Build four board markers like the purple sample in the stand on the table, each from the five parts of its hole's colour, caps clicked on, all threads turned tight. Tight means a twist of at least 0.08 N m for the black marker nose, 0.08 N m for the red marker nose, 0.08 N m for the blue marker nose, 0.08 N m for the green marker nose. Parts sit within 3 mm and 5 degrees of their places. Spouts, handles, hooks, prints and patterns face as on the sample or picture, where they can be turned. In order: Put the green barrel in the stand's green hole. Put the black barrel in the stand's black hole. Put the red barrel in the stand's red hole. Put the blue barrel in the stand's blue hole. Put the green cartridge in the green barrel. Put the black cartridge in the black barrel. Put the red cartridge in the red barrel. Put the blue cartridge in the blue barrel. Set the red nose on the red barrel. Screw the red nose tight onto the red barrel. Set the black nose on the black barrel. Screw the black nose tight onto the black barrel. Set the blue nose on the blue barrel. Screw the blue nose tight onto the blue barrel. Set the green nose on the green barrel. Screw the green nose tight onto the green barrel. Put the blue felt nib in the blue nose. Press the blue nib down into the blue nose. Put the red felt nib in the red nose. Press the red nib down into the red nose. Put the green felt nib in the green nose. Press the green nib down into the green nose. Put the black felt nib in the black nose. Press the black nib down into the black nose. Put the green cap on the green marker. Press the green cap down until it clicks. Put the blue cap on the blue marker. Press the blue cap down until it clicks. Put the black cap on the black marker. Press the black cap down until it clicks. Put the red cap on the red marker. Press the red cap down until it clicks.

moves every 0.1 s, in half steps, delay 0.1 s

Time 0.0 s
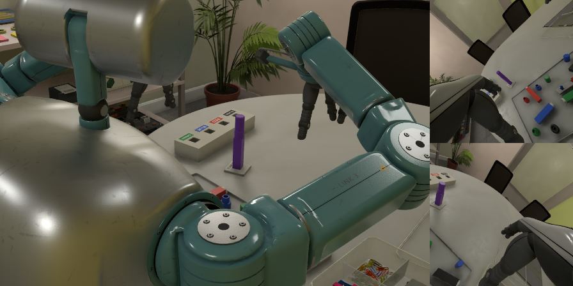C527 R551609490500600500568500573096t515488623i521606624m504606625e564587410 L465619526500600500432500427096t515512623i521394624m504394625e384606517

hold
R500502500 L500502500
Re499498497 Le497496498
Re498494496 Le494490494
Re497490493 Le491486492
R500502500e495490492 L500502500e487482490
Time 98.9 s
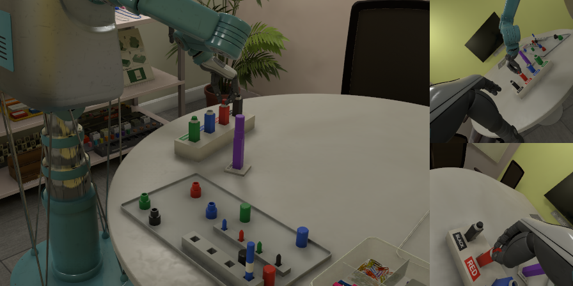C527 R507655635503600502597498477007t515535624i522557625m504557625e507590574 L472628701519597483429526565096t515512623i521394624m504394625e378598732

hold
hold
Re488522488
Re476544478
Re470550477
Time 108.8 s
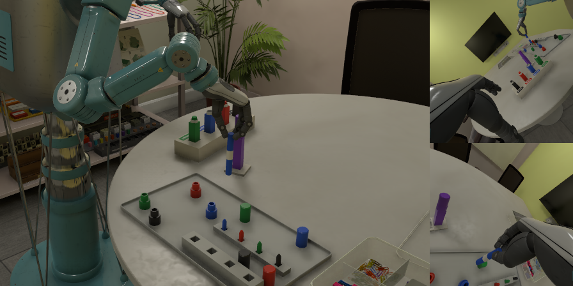C527 R508633535501600500597499522007t515536624i521558625m504558625e423618537 L472628701519597483429526565096t515512623i521394624m504394625e378598732

R487490602502430501500
R487490602503430499500
R486492604503432499500
R486492604502432501500
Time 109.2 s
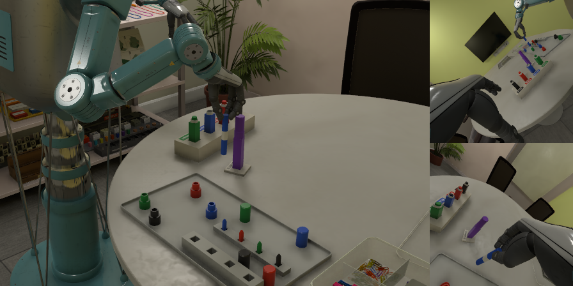C527 R505631557501600501574499567007t515536624i521558625m504558625e426616534 L472628701519597483429526565096t515512623i521394624m504394625e378598732

R485492606502432501500
R485492608503432499500e565498493
R485492613502432501500e577500498
R485492617500432500500
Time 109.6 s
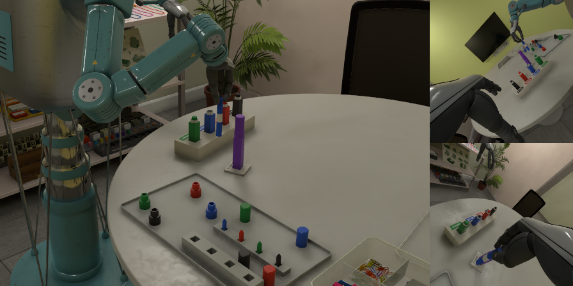C527 R501629583500600501527499596007t515536624i521558625m504558625e440615532 L472628701519597483429526565096t515512623i521394624m504394625e378598732

R483494621501434498500
R483496623503440499500
R484498619502446501500
R487500602502456501500
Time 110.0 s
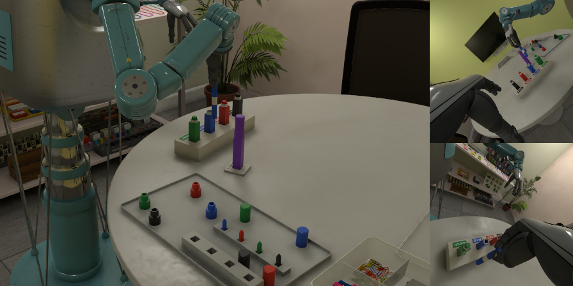C527 R498628608500600500484500599007t515536624i521558625m504558625e462612534 L472628701519597483429526565096t515512623i521394624m504394625e378598732

R490502581502468501500
R492508556503480499500
R495512535503490499500
R500508516503496499500
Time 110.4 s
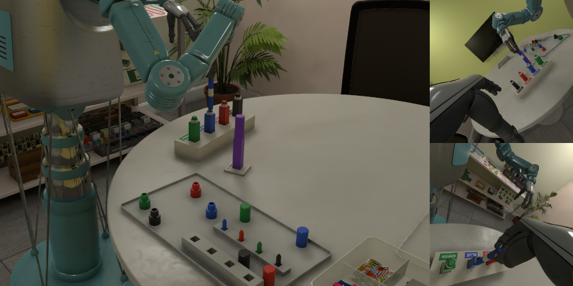C527 R496630618500600501471499596007t515536624i521558625m504558625e473610539 L472628701519597483429526565096t515512623i521394624m504394625e378598732

R501502505
hold
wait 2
R500502500
R499504502502500501500
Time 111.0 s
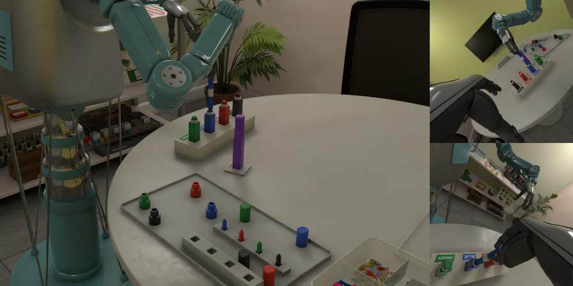C527 R496630619500600502471498596007t515536624i521558625m504558625e473610540 L472628701519597483429526565096t515512623i521394624m504394625e378598732

R499504502
R500506500
R500508500
R500508500
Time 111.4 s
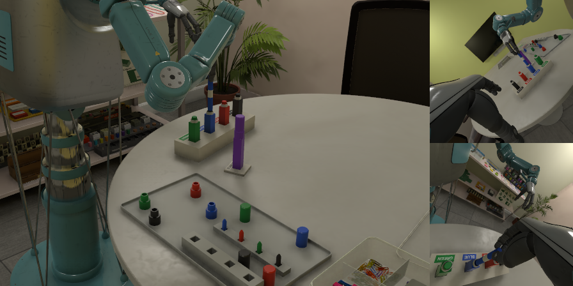C527 R496632619499600502471498596007t515536624i521558625m504558625e473611540 L472628701519597483429526565096t515512623i521394624m504394625e378598732

R500508500
R500510500
R500508500
hold
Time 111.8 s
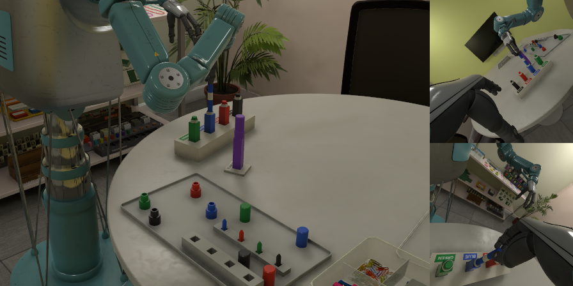C527 R496633619499600502471498596007t515536624i521558625m504558625e472611540 L472628701519597483429526565096t515512623i521394624m504394625e378598732

hold
hold
R500512500
R500526500
R500538500e481516505
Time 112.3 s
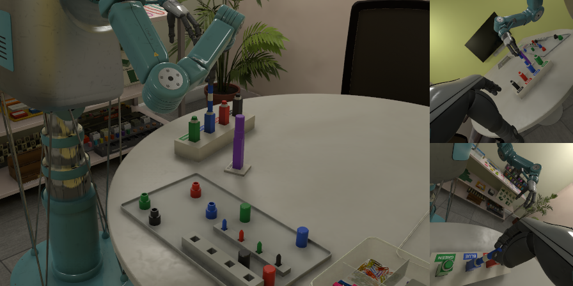C527 R496635619499600502471498596007t515536624i521558625m504558625e470612539 L472628701519597483429526565096t515512623i521394624m504394625e378598732

R500544500
R499546502
R500548500
R500548500
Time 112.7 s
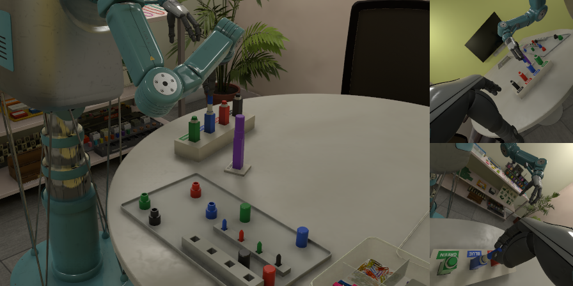C527 R496646619499600502471497596007t515536624i521558625m504558625e466615540 L472628701519597483429526565096t515512623i521394624m504394625e378598732

R502546501
R501538503
R500528500
R500516500
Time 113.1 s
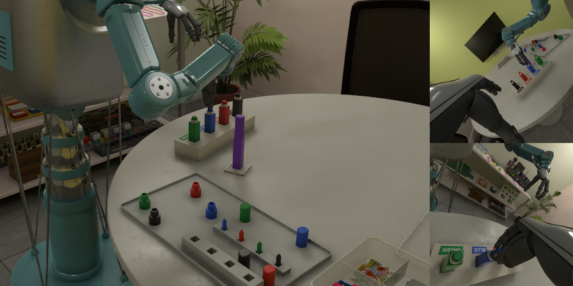C527 R496654619499600502471498596007t515536624i521558625m504558625e464617541 L472628701519597483429526565096t515512623i521394624m504394625e378598732

hold
hold
hold
hold
R500500500t500507498i500495498m500497499
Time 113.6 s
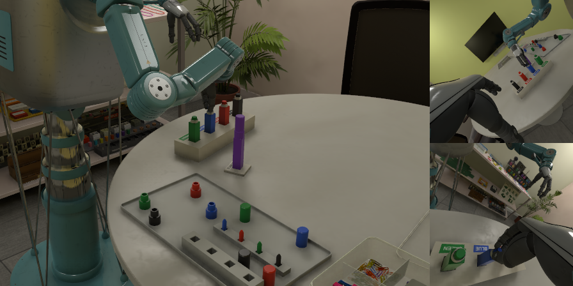C527 R496655619499600502471498596007t515536624i521558625m504558625e463617541 L472628701519597483429526565096t515512623i521394624m504394625e378598732

Rt500502500i500498500m500499500
Rt500499500i500501500m500501500
R500496500t500499500i500502500m500501500
R499484497t500499500i500502500m500502500
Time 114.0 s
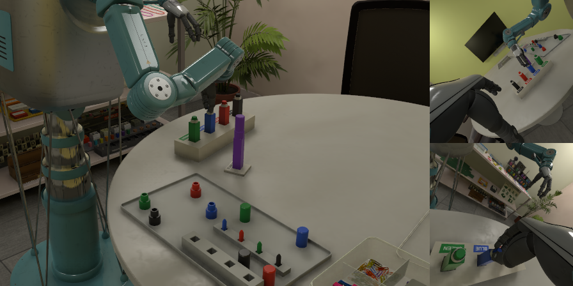C527 R496655619499600502471498596010t515534625i521559626m504560625e464617541 L472628701519597483429526565096t515512623i521394624m504394625e378598732

R499474490t500498500i500503500m500503500
R497474463t500494500i500506500m500506500
R493478430t500489500i500511500m500510500e464480459
R491486403t500489500i500511500m500510500e441478450
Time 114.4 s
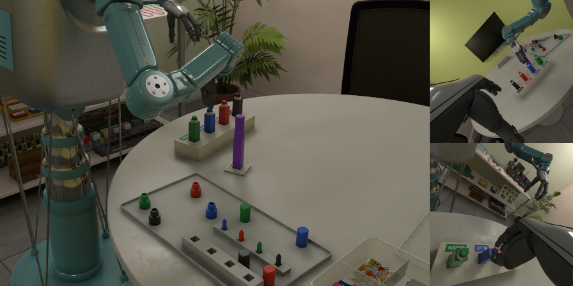C527 R496650611500600503471497596023t515528625i521566626m504566625e460614536 L472628701519597483429526565096t515512623i521394624m504394625e378598732

R489496388e430474450
R489504381497500501500e426472457
R489510381
R489516381
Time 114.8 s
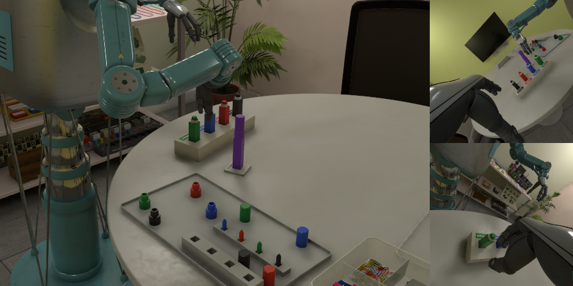C527 R493650584500600502471498596037t515521625i521573626m504573625e445608526 L472628701519597483429526565096t515512623i521394624m504394625e378598732

R490522379
R489528381496500500500
R489534383
R490544390
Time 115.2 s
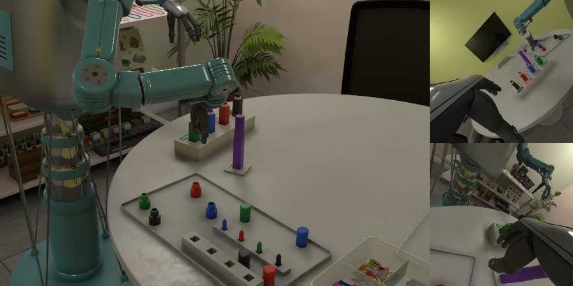C527 R491655562500600501471499596037t515521625i521573626m504573625e434603522 L472628701519597483429526565096t515512623i521394624m504394625e378598732

R491552403
R493554428
R494552452
R497544477
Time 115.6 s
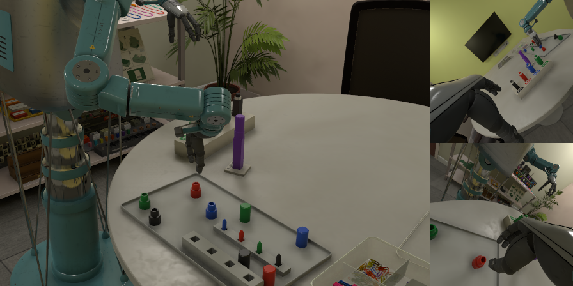C527 R489666545500600501471499596037t515521625i521573626m504573625e432603522 L472628701519597483429526565096t515512623i521394624m504394625e378598732

R500532493
R501516498
hold
hold
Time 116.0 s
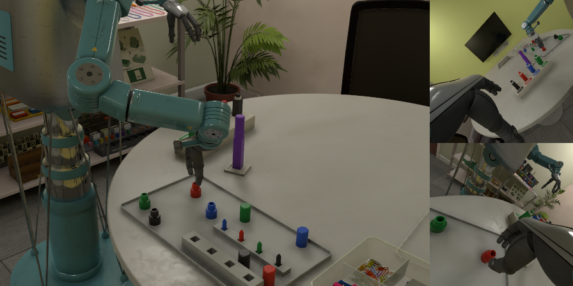C527 R489670544500600500471500596037t515521625i521573626m504573625e433604523 L472628701519597483429526565096t515512623i521394624m504394625e378598732

R500500500
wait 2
R499510502
R497520501
R497524501
R500526500
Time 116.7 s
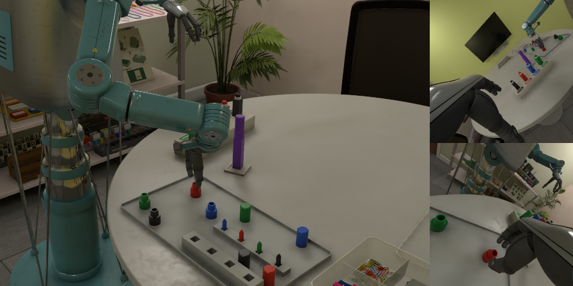C527 R488673544500600500471500596037t515521625i521573626m504573625e433605524 L472628701519597483429526565096t515512623i521394624m504394625e378598732

R502528501
R502528501
R500524500
R500518500
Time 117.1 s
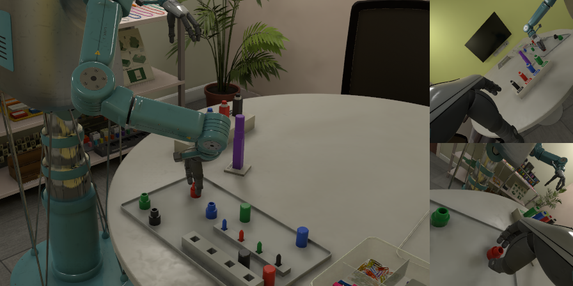C527 R489679545500600500471500596037t515521625i521573626m504573625e434608526 L472628701519597483429526565096t515512623i521394624m504394625e378598732

hold
hold
hold
Rt500506500i500494500m500495500
hold
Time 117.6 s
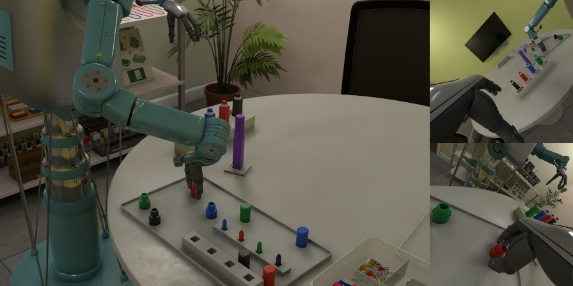C527 R489681544500600500471500596036t515521625i521573626m504573625e434608526 L472628701519597483429526565096t515512623i521394624m504394625e378598732

Rt500506500i500494500m500495500
Rt500505500i500494500m500495500
Rt500505500i500494500m500495500
Rt500500499i500499500m500495500
